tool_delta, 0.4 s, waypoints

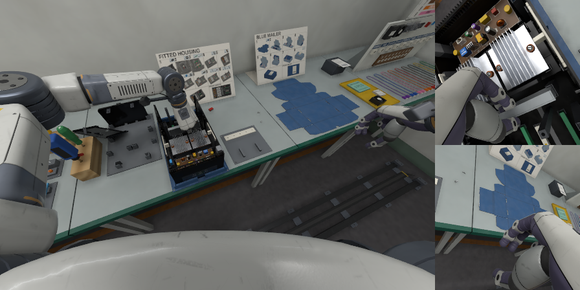R 430 335 267, 1 100 1, 9 -1 100, 33, tips 15 23 124, 24 71 126, 7 71 125, -10 40 66, -21 39 59. L -148 485 450, -17 86 49, -45 -50 74, 3, tips 15 -33 125, 24 -50 126, 6 -52 124, -10 -43 56, -22 -42 51. Base. Head 0 54. Camera 613, 0 81 58, 100 0 0

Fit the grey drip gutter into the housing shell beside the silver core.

R500500500t500500500i500500500m500500500r500500500l500500500 L500497505513503510497t503484495i499505498m499502499r500501500l500500500 E500500
